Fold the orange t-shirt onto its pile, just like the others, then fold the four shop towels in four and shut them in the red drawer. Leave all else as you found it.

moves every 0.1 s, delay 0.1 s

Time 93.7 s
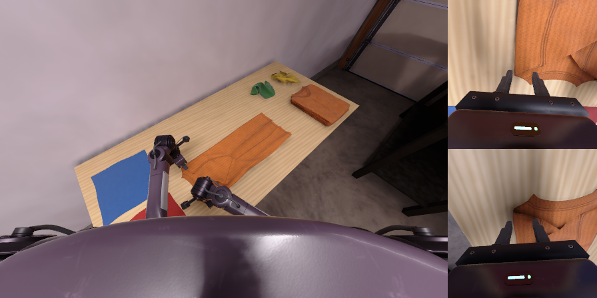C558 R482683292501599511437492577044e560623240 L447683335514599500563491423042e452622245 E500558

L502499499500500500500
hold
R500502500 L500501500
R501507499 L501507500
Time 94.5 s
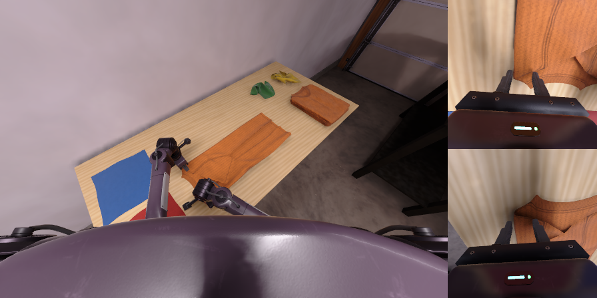C558 R482688293500599511437492577044e560623241 L447688335514599500563491423042e451622246 E500558

R502512499 L501512500
hold
R501501499 L501501499
hold
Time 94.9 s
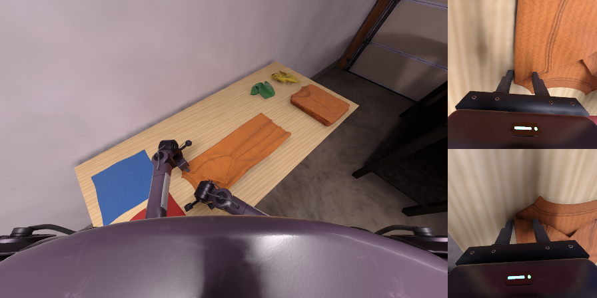C558 R483692292500599511437492577044e560623241 L447692335514599500563491423042e450622247 E500558

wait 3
L501499499
R501499498
hold
hold
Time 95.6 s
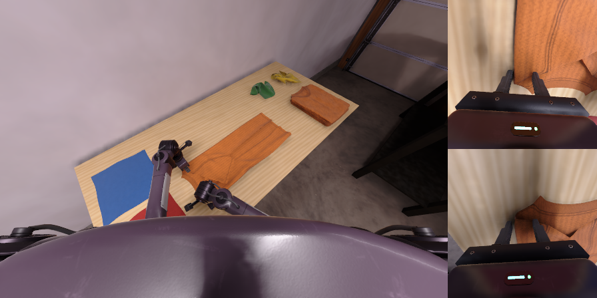C558 R483692292500599511437492577044e560623241 L448692335514599500563491423042e450622247 E500558

L501499499
R501500500500500500494 L501499499500500500494
hold
hold
hold
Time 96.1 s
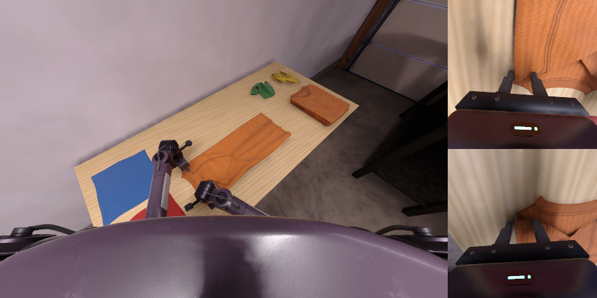C558 R483692292500599511437492577044e560623241 L448692335514599500563491423036e450622247 E500558

hold
hold
R500499499501500500492 L500499499500500500493
L501499498
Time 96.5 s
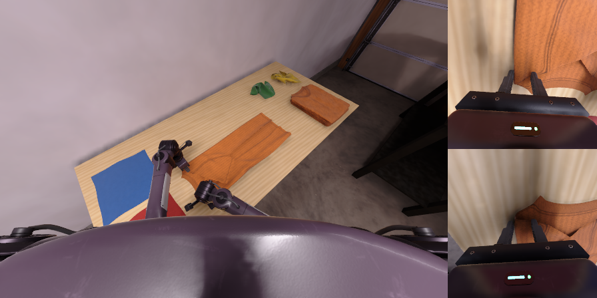C558 R483692292500599511437492577031e560623241 L448692335514599500563491423030e450622247 E500558

R500499500500500500494 L502499498500500500494
R499500501 L502499497
R499500501500500500494 L502499497500500500494
R499499501 L502500497
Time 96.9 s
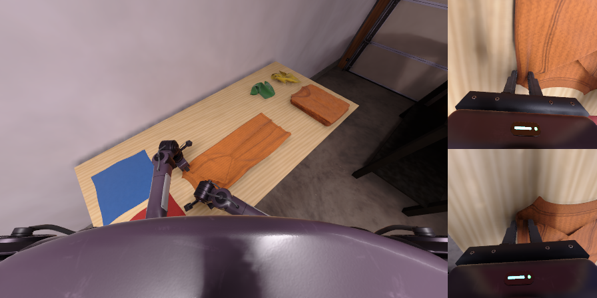C558 R482692293500599511437492577018e560623242 L448692335514599500563491423017e450622246 E500558

R499499501500500501493 L502500498500500500494
R499500501 L502499498
R499500501500500500496 L502499497500500500496
R499500501 L502500497
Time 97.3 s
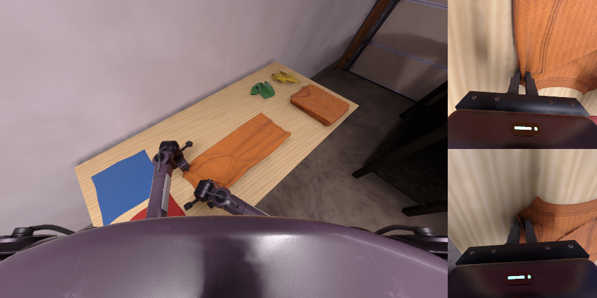C558 R482692294500599511437491577007e559623242 L449692334514599500563491423006e450622246 E500558

R499500501 L502500498
R499500502 L502500498
R499500502 L502500497
R499500501 L502500497
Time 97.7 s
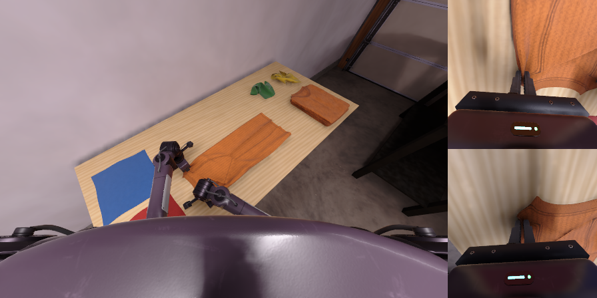C558 R481692295500599511437491577006e558623243 L449692333514599500563491423006e450622245 E500558

R499501501 L502500497
hold
R500500500 L501500498
hold
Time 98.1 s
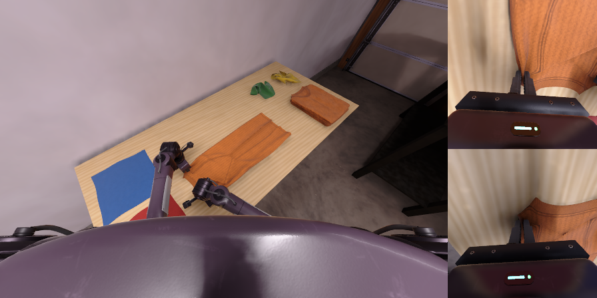C558 R481692295500599511437491577006e557623243 L450692333514599500563491423006e451622244 E500558

hold
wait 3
Le504500500
hold
R502495500 L502495500501500500500e505499500
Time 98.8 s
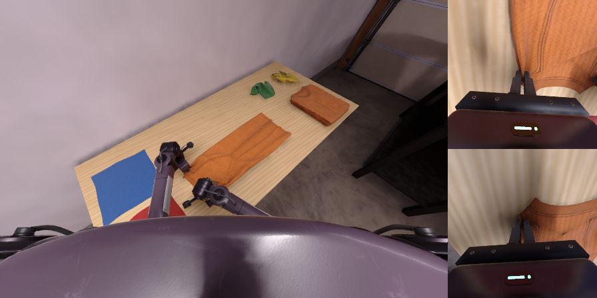C558 R481692295500599511437491577006e557623243 L450692333514599500563491423006e452622244 E500558

R505483503502500500500 L505482504502500500500e505499500
R508473505503500501495 L509472507503500500495
R510469506503500501500 L509468507503500499500
R511469507503500501500 L510469507503500499500
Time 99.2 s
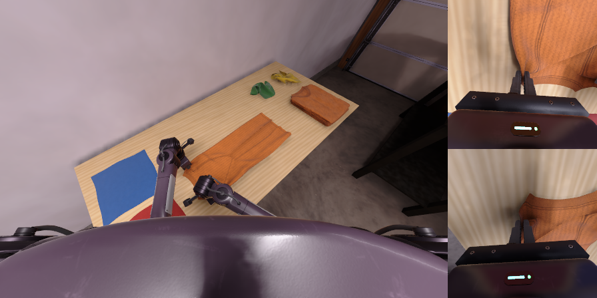C558 R483684297499599514437489577005e560623242 L452684335515599503563493423006e454622243 E500558

R512470508503500501500 L512470509503500499500
R513472509503500502500 L513471510503500499500
R514472510503500502500 L513471510503499498500
R514472511504500502500 L514471510503499498500
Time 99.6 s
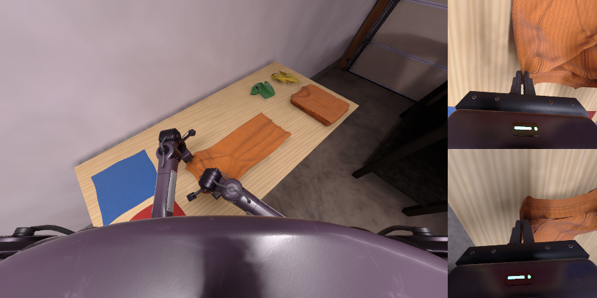C558 R488671301497598518437484576004e564622240 L457671339516598507563495423004e455622244 E500558

R514472511 L514472511503500499500
R515474511502501501500 L515474512502500499500e497498514
R516476513 L517476513502500499500
R518478514501500500500e497500497 L518478514502500500500
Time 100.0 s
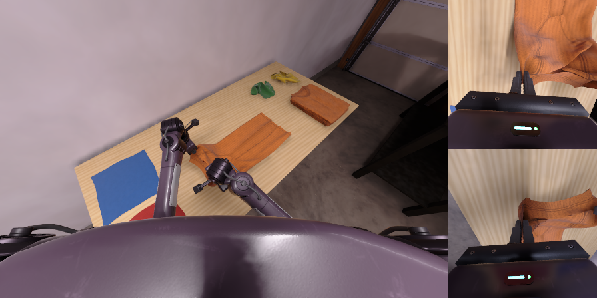C558 R495659306495597522438479576004e565622237 L464659344519598511564496423004e456621248 E500558

R519478515e495500498 L519478515503500500500
R519479515e491501498 L519478515
R519479515 L519478515502500500500
R516482512 L516481512502500500500e498494519
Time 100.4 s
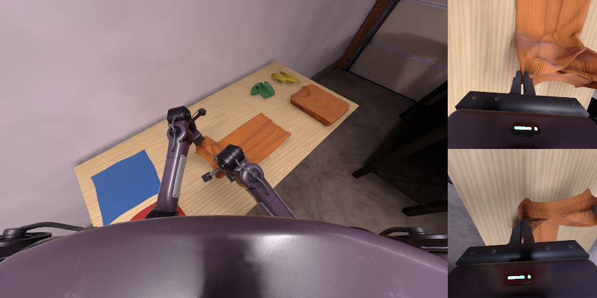C558 R503650313494597522438479576004e563623235 L472650351519597514564499423004e456619255 E500558

R508490506 L508489506
hold
hold
hold
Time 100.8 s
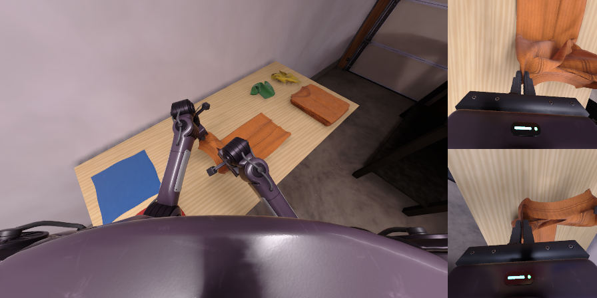C558 R506646316495597522438479576004e560623235 L475646354519597515563500423004e455618259 E500558

R500499499
hold
hold
R499499499
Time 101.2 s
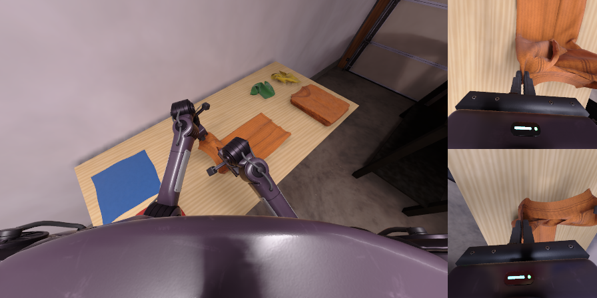C558 R506646316495597523438479576004e560623235 L475646354519597515563500423004e455618260 E500558

hold
hold
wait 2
Le497499505
Le494498508
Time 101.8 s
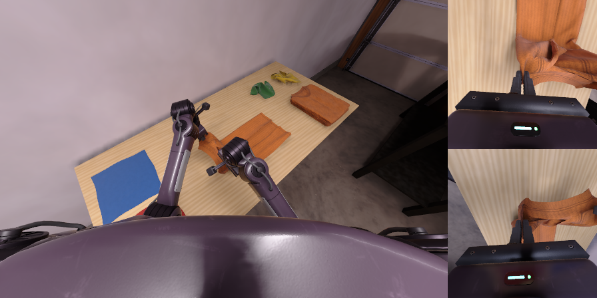C558 R506646316495597523438479576004e560623235 L475646354519597515564500423004e455618260 E500558

hold
Le496497508
Le495497510
hold
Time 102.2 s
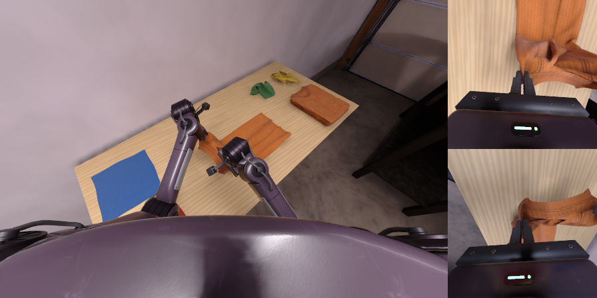C558 R506646316495597523438479576004e560623235 L475646354519597515563500423004e453617262 E500558

hold
L500499499
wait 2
B502498500
B507492500
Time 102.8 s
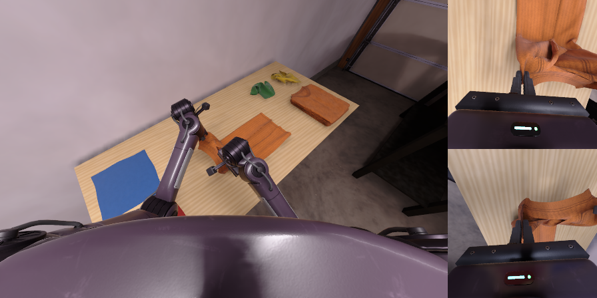C558 R506646316495597523438479576004e560623235 L475646354519597515563500423004e452617263 E500558

B514484500
B521475500
B527467500
B533461500
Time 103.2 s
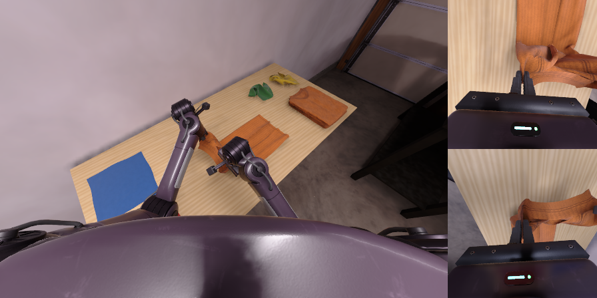C558 R507646317495597523438479576004e562623237 L476646354519597515563500423004e454617265 E500558

B537456500
B540453500
B542451500
B542450500
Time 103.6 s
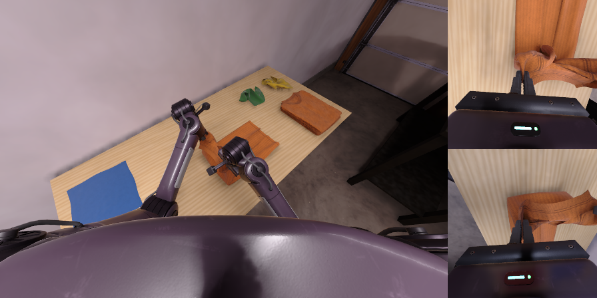C558 R506646316495597522438479576004e560623235 L475646354519597515563500423004e452617264 E500558

B541451501
B540453501
B537457500
B531463500
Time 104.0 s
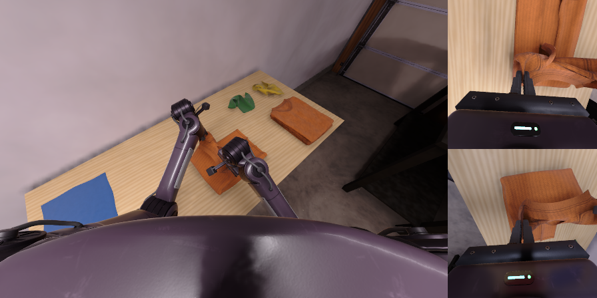C558 R506646316495597522438479576004e560623235 L475646353519597515563500423004e451617263 E500558

B526469500
B520476500
B513484500
B506493500
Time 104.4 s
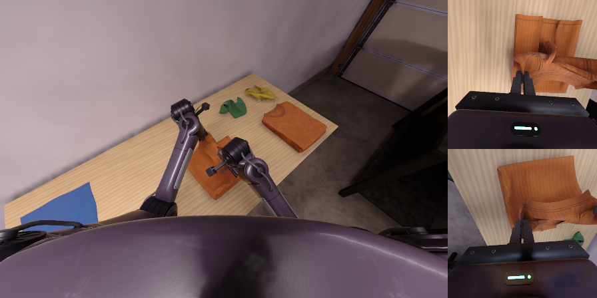C559 R505646315495597522438479576004e559623234 L474646353518597515563500423004e451617262 E500558

hold
hold
hold
hold
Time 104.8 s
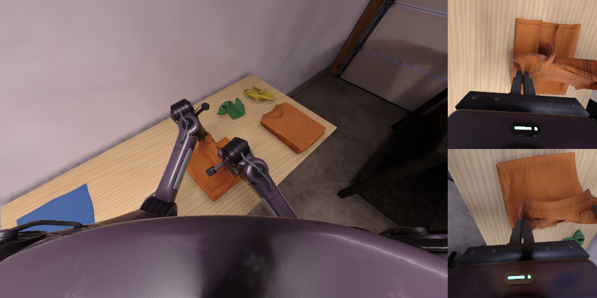C558 R506646315495597523438479576004e560623235 L475646353519597515564500423004e452617263 E500558

hold
hold
hold
hold
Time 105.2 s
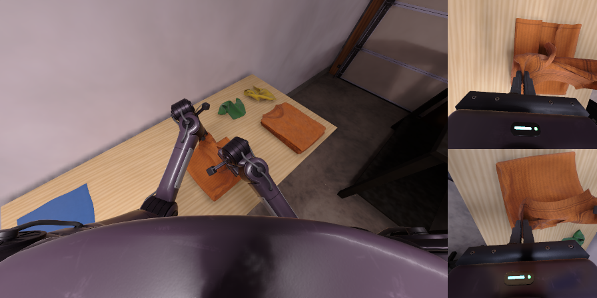C558 R506646316495597522438479576004e560623235 L475646354519597515563500423004e452617263 E500558

hold
hold
hold
hold
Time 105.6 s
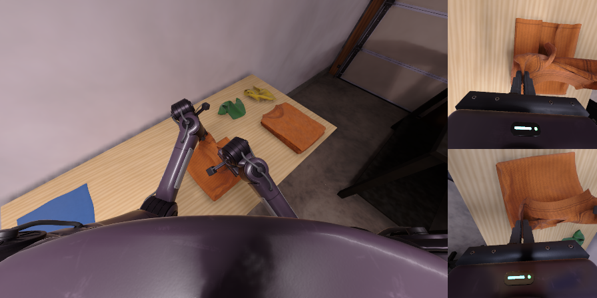C558 R506646316495597523438479576004e560623235 L475646354519597515564500423004e452617263 E500558

R499499498 L500499498
R498499497 L498499496 B502499500
R497499495 L497499494 B504498499
R497500494 L496499494 B506497499
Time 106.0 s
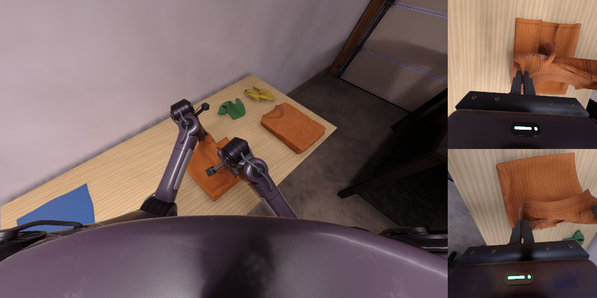C558 R505646315495597523438479576004e560623235 L474646353519597515563500423004e452617263 E500558

R496500493 L495500493 B507496498
R495500491 L494500491 B509495498
R494499489500499500500 L493499488500499500500 B510494498
R493499487 L492499487 B511494498
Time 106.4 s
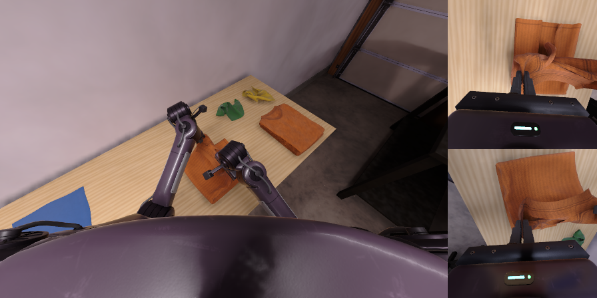C558 R503646312495597523438479576004e561623235 L472646350519597515564500423004e449618260 E500558

R492499487 L492499487 B512493498
R491499486 L491500486 B513493498
R491500486500499500500 L490500485500499500500 B513493497
R491500486 L490499485 B513493497
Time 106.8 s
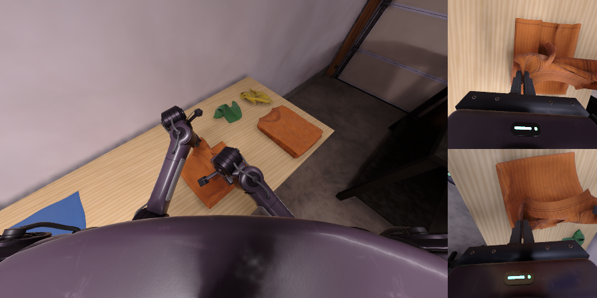C558 R499646306495597523437479575004e563623234 L468646344519597515564500423004e446620255 E500558

R491499485 L490499485 B514492497
R491499485 L491499484 B514492498
R492500486500499501500 L491500485 B514492498
R492500486 L491499486500499501500 B513493497
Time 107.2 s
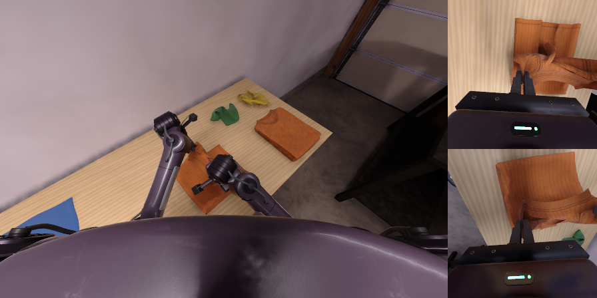C558 R495646301495597522436479574004e565623235 L464646338519597515565500424004e443622249 E500558

R492499486 L491499486 B512493497
R492499488 L492499487 B511494498
R493499488500499500500 L493499488 B510494498
R494500490 L494499489 B509495498
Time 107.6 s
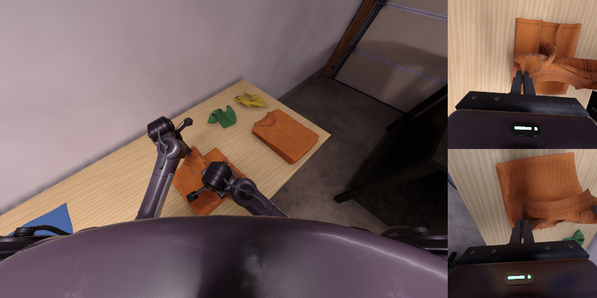C558 R492646295494597522436479574004e566622236 L460646332518597516565500424004e440622243 E500558

R496500492 L495499491500499500500 B508496499
R497499493 L496500493 B506496499
R497499494 L497500495 B505497499
R498499496 L498499496e497500500
